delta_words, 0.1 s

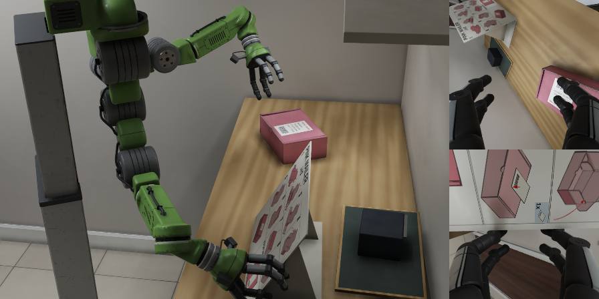R 82 944 1070, 86 50 -12, 49 -87 -7, 55, tips 19 -35 147, 18 36 147, -18 35 146, -18 -35 147. L 122 816 1900, 33 70 -63, -26 72 65, 110, tips 18 63 146, 18 -63 147, -18 -62 146, -18 62 146. Base. Camera 1931, -1 48 88, 100 3 0

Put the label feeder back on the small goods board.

R left 4 near 11 open 7t500495500i500505500m500506500r500494500 L right 0 close 1t500500500i500500500m500500500r500500500 B500500500
